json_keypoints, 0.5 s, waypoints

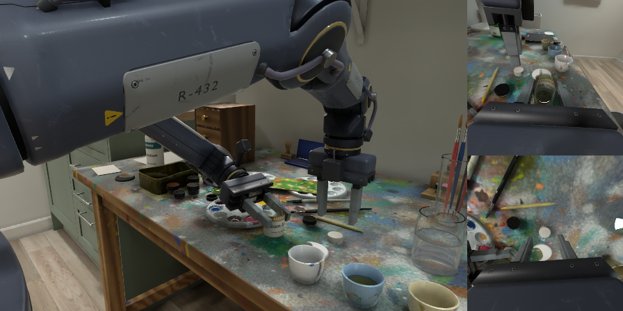R 679 -121 60, 0 0 -100, 12 -99 0, 51. L 608 -27 42, -8 -95 -31, -100 8 0, 43. Camera 139 -419 327, 65 72 -25, 74 -67 -1
{"right": {"points": [679.4, -120.7, 179.9, 674.6, -85.6, 59.9, 683.4, -155.8, 59.9]}, "left": {"points": [617.4, 86.6, 79.3, 576.7, -24.5, 42.3, 639.2, -29.7, 42.2]}}

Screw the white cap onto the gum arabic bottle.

{"right": {"points": [678.6, -120.9, 137.9, 675.4, -88.1, 17.9, 682.5, -153.4, 17.8]}, "left": {"points": [617.1, 86.2, 79.8, 581.3, -25.2, 42.5, 634.2, -29.6, 42.5]}}
